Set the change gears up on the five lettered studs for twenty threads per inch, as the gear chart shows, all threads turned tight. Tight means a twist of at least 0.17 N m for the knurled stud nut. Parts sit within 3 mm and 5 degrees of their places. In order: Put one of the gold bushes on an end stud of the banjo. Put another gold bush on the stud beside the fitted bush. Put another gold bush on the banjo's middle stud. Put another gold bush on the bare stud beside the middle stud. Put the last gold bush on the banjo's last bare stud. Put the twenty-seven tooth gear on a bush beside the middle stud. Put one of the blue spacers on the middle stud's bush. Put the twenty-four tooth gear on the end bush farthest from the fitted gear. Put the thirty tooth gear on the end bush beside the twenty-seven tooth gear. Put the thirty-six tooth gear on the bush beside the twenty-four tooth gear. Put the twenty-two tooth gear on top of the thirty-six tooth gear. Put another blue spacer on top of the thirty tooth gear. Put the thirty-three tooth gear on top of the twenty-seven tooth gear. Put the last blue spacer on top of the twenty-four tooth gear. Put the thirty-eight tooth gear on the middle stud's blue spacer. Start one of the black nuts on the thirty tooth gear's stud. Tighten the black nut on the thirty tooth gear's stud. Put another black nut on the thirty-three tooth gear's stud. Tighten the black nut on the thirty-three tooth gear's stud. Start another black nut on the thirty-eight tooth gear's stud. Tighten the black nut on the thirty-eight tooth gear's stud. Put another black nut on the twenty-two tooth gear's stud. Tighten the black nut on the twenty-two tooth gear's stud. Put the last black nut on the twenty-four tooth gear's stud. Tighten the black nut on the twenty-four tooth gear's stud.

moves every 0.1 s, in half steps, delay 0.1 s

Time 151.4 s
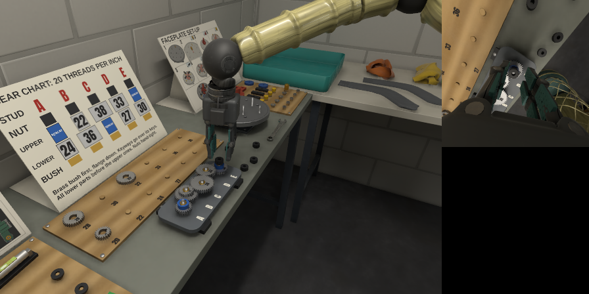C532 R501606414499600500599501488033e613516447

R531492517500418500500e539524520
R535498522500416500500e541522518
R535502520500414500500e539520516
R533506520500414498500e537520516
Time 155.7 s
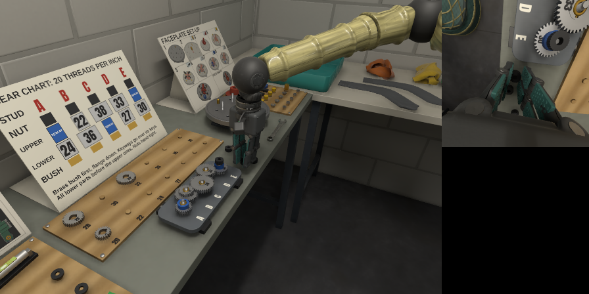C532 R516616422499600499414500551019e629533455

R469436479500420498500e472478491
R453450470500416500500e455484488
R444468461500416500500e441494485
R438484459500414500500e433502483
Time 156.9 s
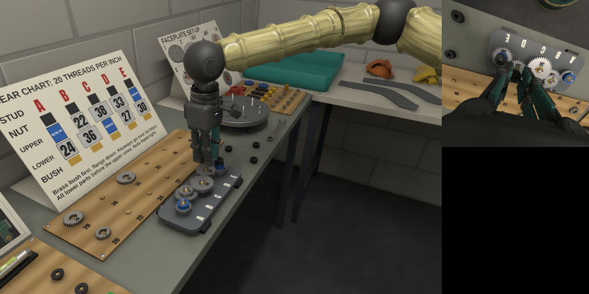C532 R491607406500600499456499410019e602535448

hold
hold
hold
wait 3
R500504500
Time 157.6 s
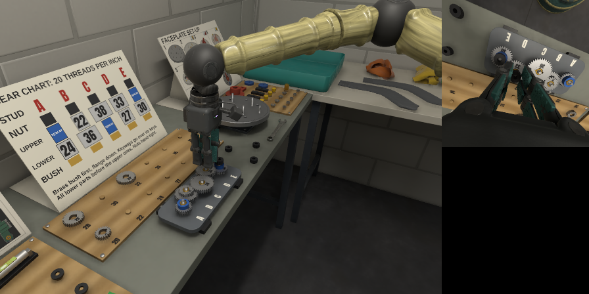C532 R490608406500600499459499409019e602535448

R500508500
R500510500
R500508498
R500508498
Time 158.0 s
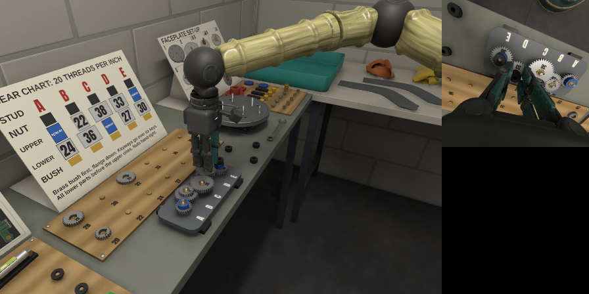C532 R490610406500600499459499409019e602536448

R500508500500504500500
R500504500500534500500e500500500
R500504500500566500500
R500504500500580500500e500490498
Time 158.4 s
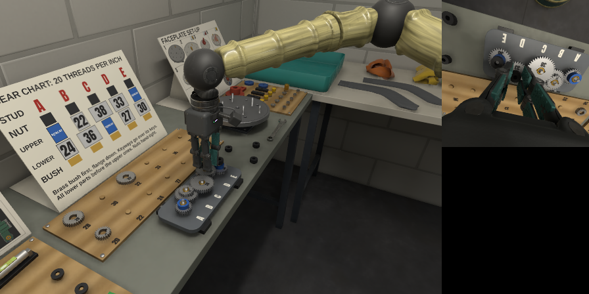C532 R491611406500600499437499422019e602535448

R500504500500576500500e502496500
R500504500500548500500
hold
hold
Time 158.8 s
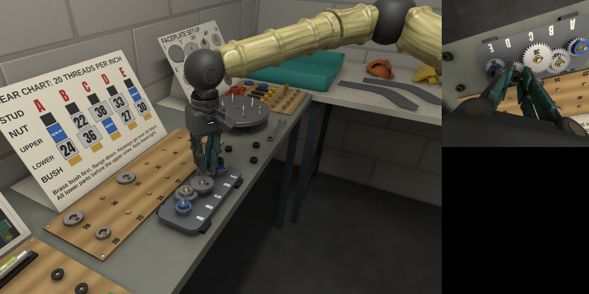C532 R491611406500600499414499449019e602534448

hold
R500504500500502500510
R500504500500502500508
hold
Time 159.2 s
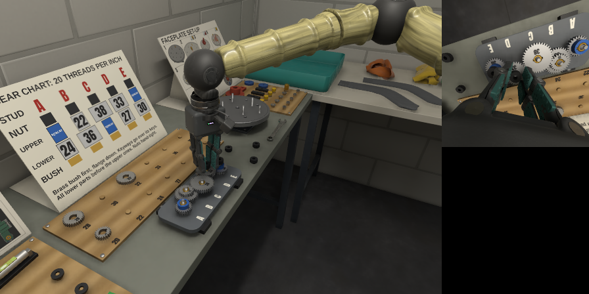C532 R491611406500600499413499450029e602534448

hold
R500492498
R500480500500498500500
R500480500
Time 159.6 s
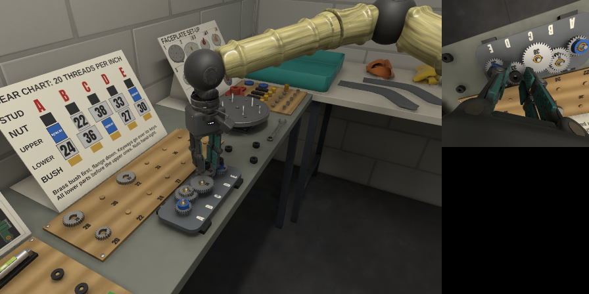C532 R491611406500600499413499450028e602534448

R500490500
hold
hold
R500500498
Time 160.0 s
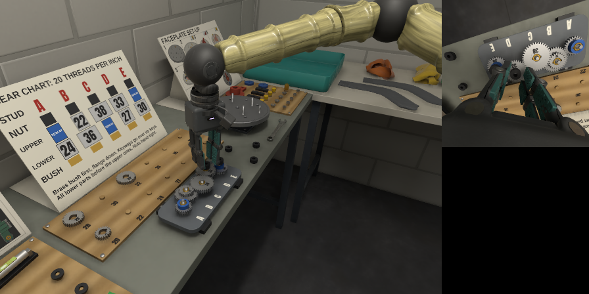C532 R490608406500600499414499449028e602532448

R500498498502500500472
hold
R500500500500500500500
hold
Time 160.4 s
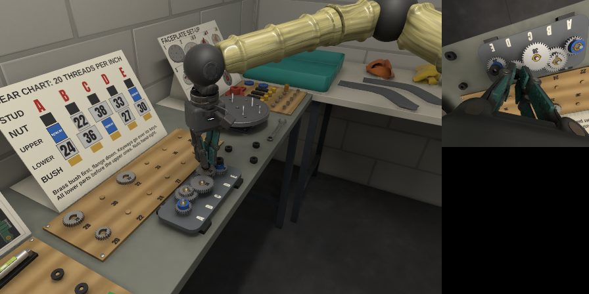C532 R490608406499600500414500449000e602532447

hold
hold
R500504498
R500514498500498500500
R500516500500522500500e498512502
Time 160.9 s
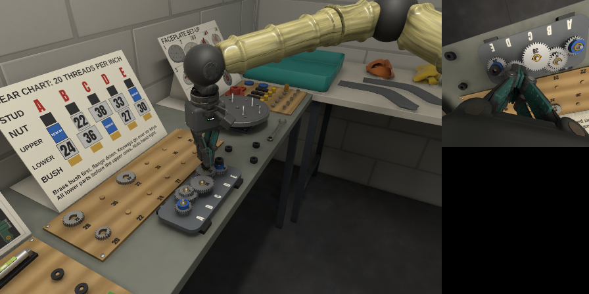C532 R491609406499600500414499449000e602532448

R500508500500564500500e498502500
R500508500500592500500e498494498
R500508500500602500500e498488496
R500508500500604500500e498486496
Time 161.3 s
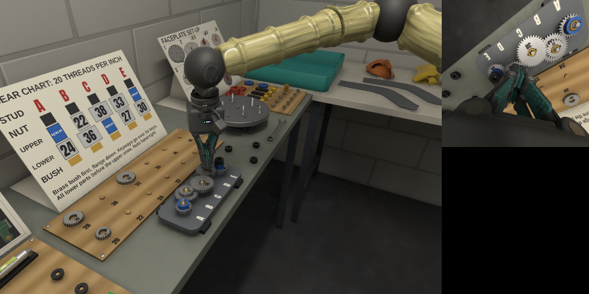C532 R491610406499600500401499488000e602532447

R500508500500602500500e498486496
R500508500500602500500e498486496
R500508500500604500500e494486494
R500508500500604498500e494486494
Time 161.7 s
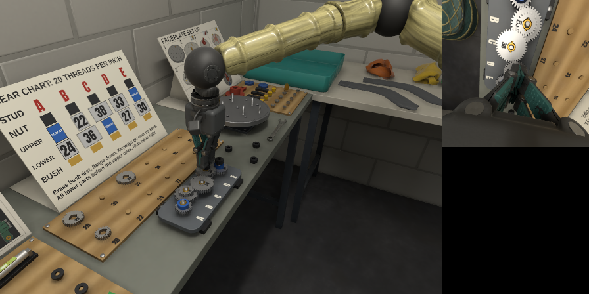C532 R491610406499600499421500561000e602528446

R500508500500604498500e494484494
R500508500500604500500e496482494
R500508500500602500500e498482494
R500508500500602500500e494482492
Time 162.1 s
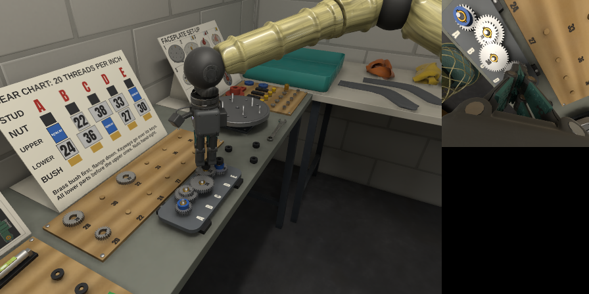C532 R491610406499600499498501600000e601523445

R500508500500604500500e494482492
R500508500500604500500e494482492
R500508500500604500500e492480490
R500508500500602500500e494478490
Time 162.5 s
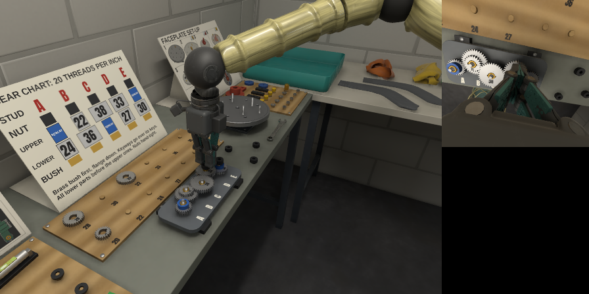C532 R491610406499600499562501579000e600520443

R500508500500602500500e491478488
R500508500500604498500e489476485
R500508500500604500500e491476486
R500508498500604500500e493474486
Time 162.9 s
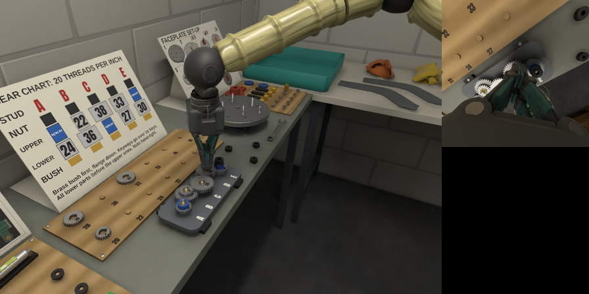C532 R491610406500600499599500512000e599514441

R500508498500602500500e491476486
R500508498500602500500e491472484
R500506498500584500500e493474484
R500498498500544500500
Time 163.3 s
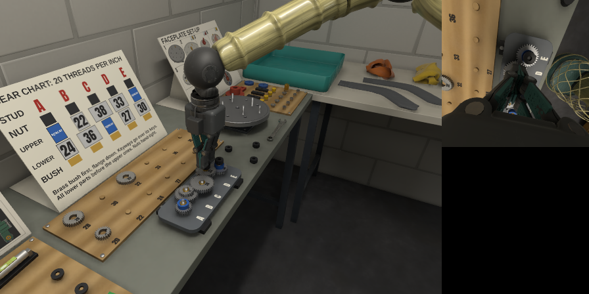C532 R491610406499600499579500439000e598508437

R500494498500492500500
R498492500500440500500e505516512
R500496500500408500500e507530518
R500500500500400500500e507532518
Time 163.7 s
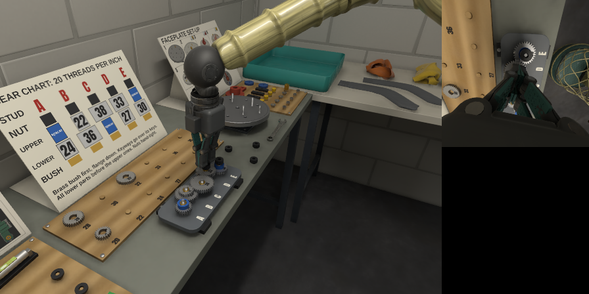C532 R490609406499600499580500441000e598507437

R500500500500400500500
R500500500500398500500e501528512
R500500500500398500500e505532514
R500500500500398500500e505530514
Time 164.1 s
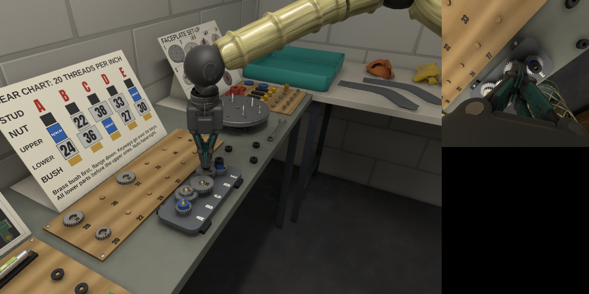C532 R491609406499600499599501514000e600514441

R500500500500398500500e503528512
R500502498500398500500
R498500498500398500500e502522508
R500500500502398500500e504526510
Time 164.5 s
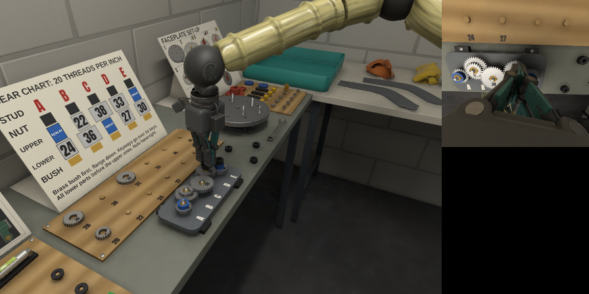C532 R491609406500600499560501580000e601519443

R500500500500398500500
R500500498500398500500e506520508
R500500498500398500500
R500500500500398500500e502520506
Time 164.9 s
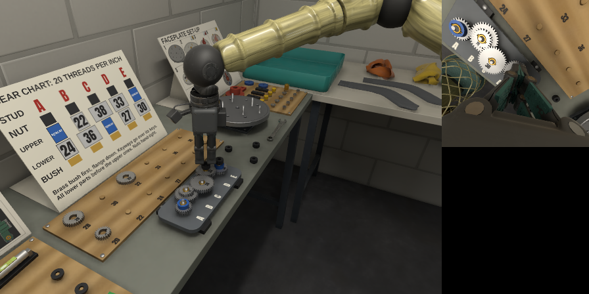C532 R490609406500600499486501599000e601524445

R500498500500398500500e500522506
R500502500500398500500
R498500498500398500500e504518506
R500500498500398500500
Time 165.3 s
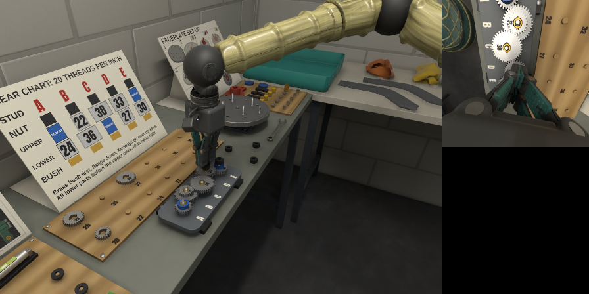C532 R490609406500600499420500560000e602528446

R502500500500398500500e504520506
R500498500500398500500
R500500500500398500500e502514504
R500500498500414500500
